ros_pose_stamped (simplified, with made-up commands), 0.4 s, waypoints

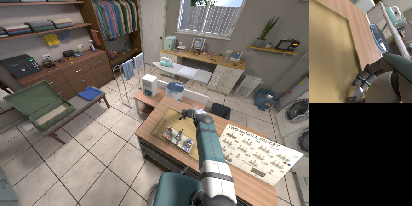R 770 108 23, 9 -19 -98, 91 41 0, 22, tips 15 28 124, 24 65 126, 6 65 125. Base. Camera 17 199 941, 66 22 -71, 32 -95 0
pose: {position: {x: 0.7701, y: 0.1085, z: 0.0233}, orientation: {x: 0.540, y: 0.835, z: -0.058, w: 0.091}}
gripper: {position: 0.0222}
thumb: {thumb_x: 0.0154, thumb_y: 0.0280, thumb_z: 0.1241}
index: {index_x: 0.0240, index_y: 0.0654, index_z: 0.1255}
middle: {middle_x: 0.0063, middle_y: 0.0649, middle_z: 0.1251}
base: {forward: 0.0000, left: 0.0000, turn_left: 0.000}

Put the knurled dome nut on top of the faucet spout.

pose: {position: {x: 0.7666, y: 0.1089, z: 0.0372}, orientation: {x: 0.533, y: 0.839, z: -0.057, w: 0.091}}
gripper: {position: 0.0072}
thumb: {thumb_x: 0.0161, thumb_y: 0.0410, thumb_z: 0.1207}
index: {index_x: 0.0230, index_y: 0.0574, index_z: 0.1235}
middle: {middle_x: 0.0063, middle_y: 0.0598, middle_z: 0.1228}
base: {forward: 0.0002, left: 0.0000, turn_left: 0.000}
